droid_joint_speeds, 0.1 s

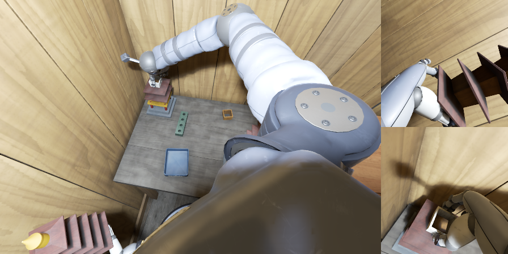R joints 82 41 -117 74 -132 58 -63, 653 -360 209, 13 9 -99, 56 -83 0, 43, tips 15 16 125, 23 74 126, 7 74 125, -9 40 64, -21 39 57. L joints -27 10 -48 95 73 98 29, 282 169 224, 98 13 16, 12 -99 7, 96, tips 13 6 124, 21 -78 125, 5 -153 102, -17 -145 97, -38 -123 85. Torso joints 828. Base. Head -44 59. Camera 99 -47 804, 37 -36 -86, -70 -71 0

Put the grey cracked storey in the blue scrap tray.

[0.00, 0.00, 0.00, 0.00, 0.00, 0.00, 0.00, 0.71, 0.001, 0.014, -0.001, 0.000, 0.000, 0.000, -0.004, -0.010, -0.001, 0.000, 0.000, 0.000, 0.003, 0.006, -0.014, 0.00, 0.00, 0.00, 0.00, 0.00, 0.00, 0.00, 0.00, 0.000, 0.000, 0.000, 0.000, 0.000, 0.000, 0.000, 0.000, 0.000, 0.000, 0.000, 0.000, 0.000, 0.000, 0.000, 0.000, 0.000, 0.000, 0.00, 0.00, 0.00]
